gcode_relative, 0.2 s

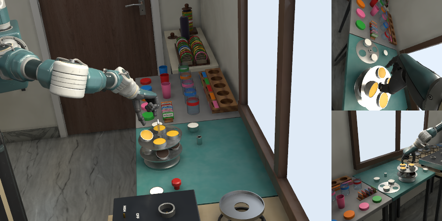R 499 -207 970, 15 -20 -97, 80 61 0, 39, tips 15 10 124, 15 83 125, 7 44 75, -10 40 66, -22 39 60. Base. Camera 125 -1631 1745, 26 85 -46, 94 -34 -9

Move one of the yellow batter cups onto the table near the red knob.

G91 G1 X-16.0 Y-19.4 Z-1.1 A-3.4 B-3.0 C3.2 S38.8
